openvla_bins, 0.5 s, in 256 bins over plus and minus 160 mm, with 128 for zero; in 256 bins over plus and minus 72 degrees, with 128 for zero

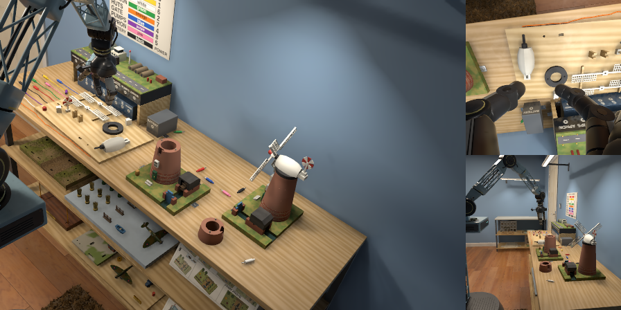R -501 -234 1653, -17 75 64, -64 -57 51, 46, tips 0 -40 176, 30 125 157, 0 28 178, -30 125 157. Base. Camera 1106, 18 -79 -58

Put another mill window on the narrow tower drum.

69 115 161 124 135 138 59 128 132 128 128 128 128 128 127 128 128 128 127 128 128 128
